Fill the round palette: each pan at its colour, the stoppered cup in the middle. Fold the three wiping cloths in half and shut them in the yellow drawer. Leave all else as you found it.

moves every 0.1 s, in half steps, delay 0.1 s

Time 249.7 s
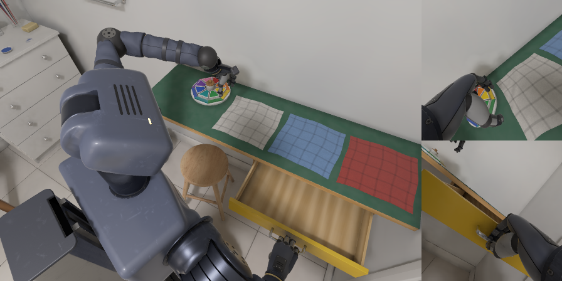C553 R552720302533576555538436566000t514539624i518552624m504551625r487556621l471553610e555643210 L509663442499600497443497418065t515493624i523413625m507413626r490460566l478461559e416600428

R494496487
R494496487
R494496487
R494496487
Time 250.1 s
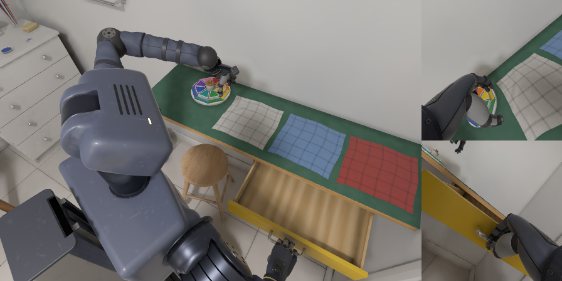C553 R551720300533577555538436566000t514539624i518552624m504551625r487556621l471553610e555642210 L509663442499600497443497418065t515493624i523413625m507413626r490460566l478461559e416600428

R494496487
R494496487
R494496487
R494496487
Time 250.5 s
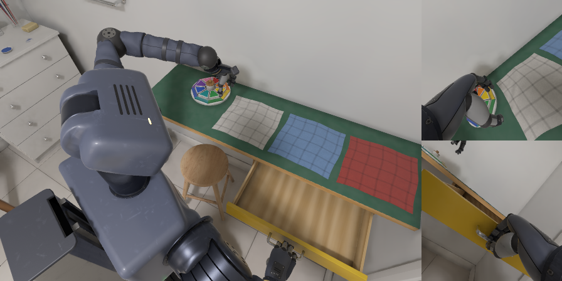C553 R550720298533576555538436566000t514539624i518552624m504551625r487556621l471553610e554641209 L509663442499600497443497418065t515493624i523413625m507413626r490460566l478461559e416600428

R494496487
R494496487m500497499r500498499l501493498
R494496487
R492496486
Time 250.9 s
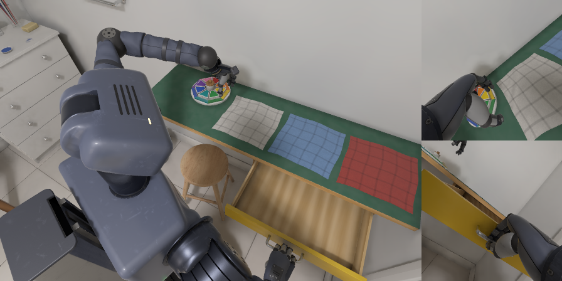C553 R548720296533576555538436566000t514538624i518552624m504552626r487555621l471552610e554641208 L509663442499600497443497418065t515493624i523413625m507413626r490460566l478461559e416600428

R492496486
R494496487
R494496487
R494496487
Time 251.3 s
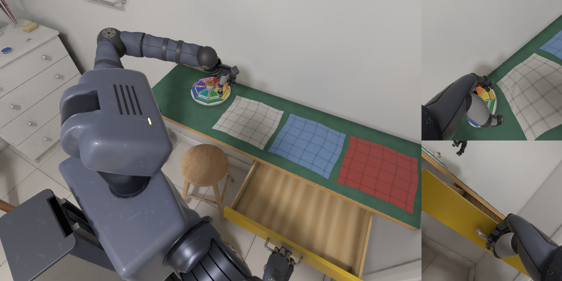C553 R547720293533577555538436566000t514538624i518552624m504552626r487555621l471552610e554640208 L509663442499600497443497418065t515493624i523413625m507413626r490460566l478461559e416600428

R494496487
R494496487
R494496487
R494496487
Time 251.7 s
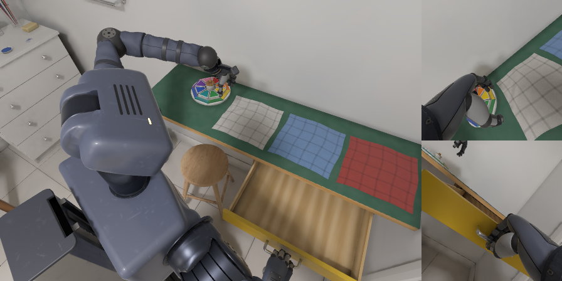C553 R546720291533576555538436566000t514538624i518552624m504552626r487555621l471552610e553639207 L509663442499600497443497418065t515493624i523413625m507413626r490460566l478461559e416600428

R494496487
R494496487
R492496486
R494496487
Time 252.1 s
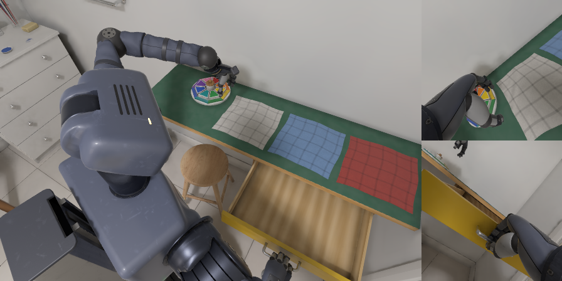C553 R545720290533576555538436566000t514538624i518552624m504552626r487555621l471552610e553639207 L509663442499600497443497418065t515493624i523413625m507413626r490460566l478461559e416600428

R496496491
hold
hold
R500500500500500500500
hold
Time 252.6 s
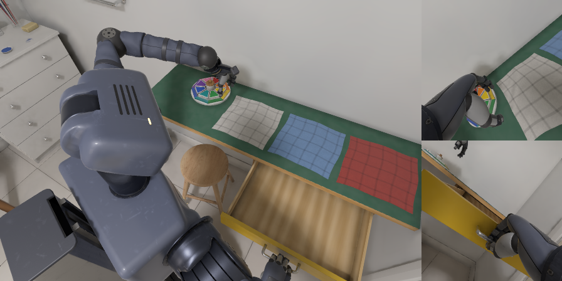C553 R544720288533576555538436566000t514538624i518552624m504552626r487555621l471552610e553639207 L509663442499600497443497418065t515493624i523413625m507413626r490460566l478461559e416600428

hold
Rt502531485r500499500l502494497
R500500500500500500500
hold
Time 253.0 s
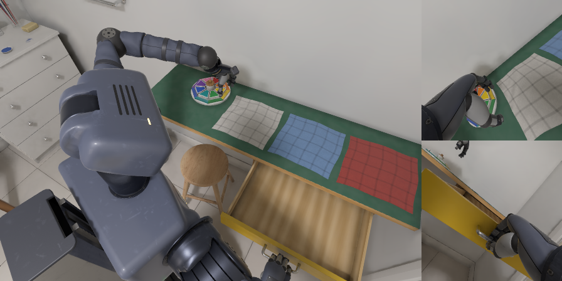C553 R544720288534576555537436567000t514539624i518552624m504551625r487555621l471552610e553639207 L509663442499600497443497418065t515493624i523413625m507413626r490460566l478461559e416600428

hold
Rl503494497
Rt502529486m500498499l502494498
Rt500515495i502493497m500499500l502497499
Rt500499500i500501500m500501500r500501500l500501500
Rt500499500i499502500m500502500r500502500l500502500
Rt500498500i499502500m500503500r500503500l501501499
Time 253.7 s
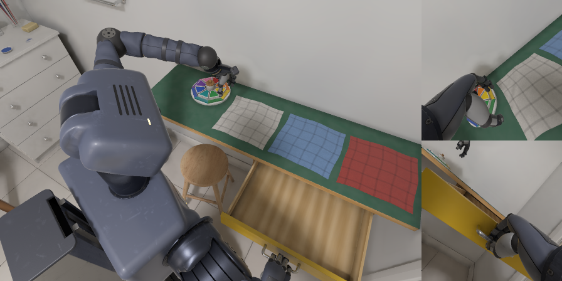C553 R544720288534576555537435567000t514537624i518553624m503552626r487556621l472552609e553639207 L509663442499600497443497418065t515493624i523413625m507413626r490460566l478461559e416600428

Rt500497500i499503500m500504500r500504500l502501499
Rt500492500i500509501m500512500r500508500l499513500
Rt501490500i501511501m500512500r500508500l499515501
Rt501494500i502508501
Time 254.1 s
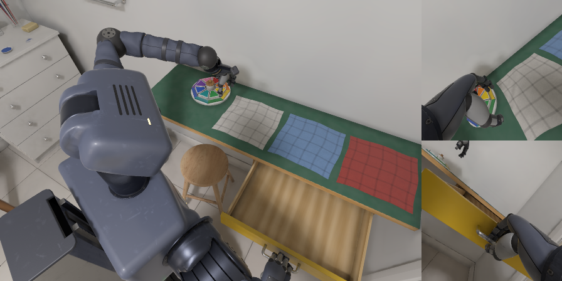C553 R544720288534576555537435567014t514531624i517560625m503561625r487563621l472560609e553639207 L509663442499600497443497418065t515493624i523413625m507413626r490460566l478461559e416600428

Ri503504500l501506500
Rl501502500
Ri501501500m501501500
hold
Rm501502500
hold
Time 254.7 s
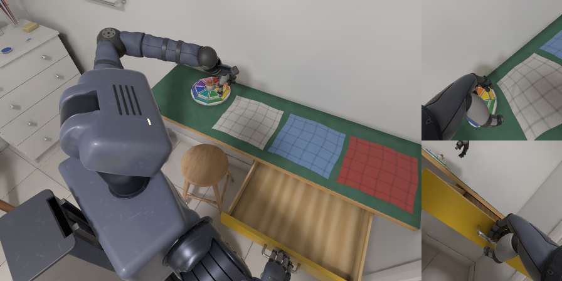C553 R544720288534576555537435567024t515527624i521566625m504566625r487566621l473569609e553639207 L509663442499600497443497418065t515493624i523413625m507413626r490460566l478461559e416600428

Rm500502500
R498494496501500503500
R495484490502502504500
R493472481
R490462475502502501500m500499500
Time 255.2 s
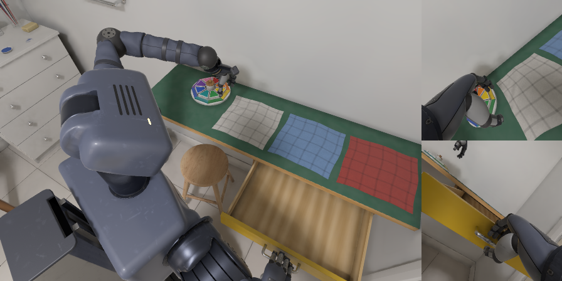C553 R543718287533576555539435566025t515527624i521566625m504567625r487566621l473569609e553637206 L509663442499600497443497418065t515493624i523413625m507413626r490460566l478461559e416600428

R497454475503504499500
R511448479507504497500
R522444483508506495500
R529444488508506495500
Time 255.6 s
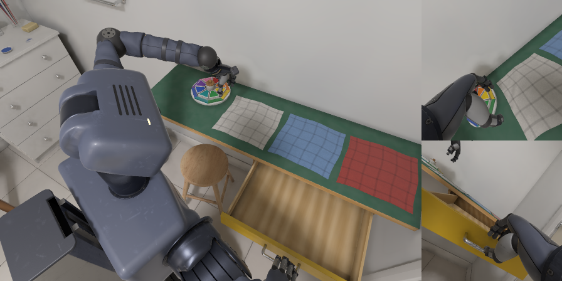C553 R543709282535575556540434563024t515527624i521566625m504566625r487566621l473569609e552628204 L509663442499600497444497418065t515493624i523413625m507413626r490460566l478461559e416600428

R535450501
R544456516
R547470530497500501500
R547482542492496505500
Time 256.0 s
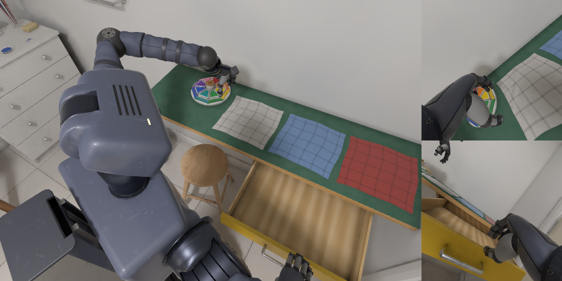C553 R553697283538573558540431560024t515527624i521566625m504566625r487566621l473569609e551616203 L509663442499600497444497418065t515493624i523413625m507413626r490460566l478461559e416600428

R547490549490494505500
R547492549490494505500
R544492549489494507500
R543490551487494509500
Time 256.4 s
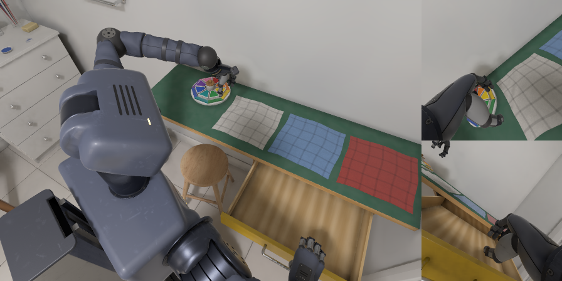C553 R563696293532578553540438567024t515527624i521566625m504566625r487566621l473569609e550612203 L509663442499600497443497418065t515493624i523413625m507413626r490460566l478461559e416600428

R542488553487494509500
R542488553486496508500
R539486551484496506500
R533484549485496509500
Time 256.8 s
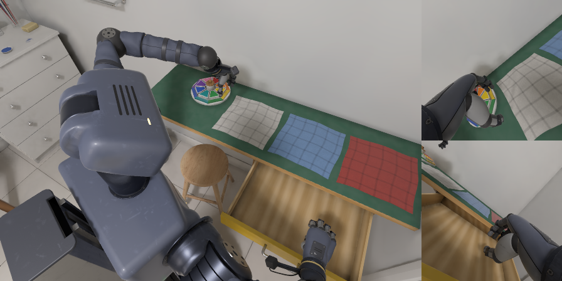C553 R571694305525585546541448575024t515527624i521566625m504566625r487566621l473569609e550614203 L509663442499600497443497418065t515493624i523413625m507413626r490460566l478461559e416600428

R528482546485496509500
R524484541489496507500
R521486534489498507500
R519488533489498507500
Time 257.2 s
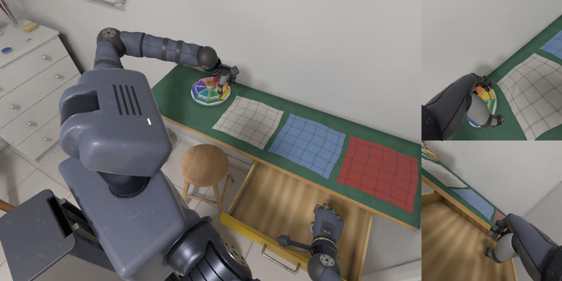C553 R577690314518591538541458581024t515527624i521566625m504566625r487566621l473569609e553619205 L509663442499600497444497418065t515493624i523413625m507413626r490460566l478461559e416600428

R518488535489498507500
R520486536487496506500
R521484537486496508500
R518486535486496508500
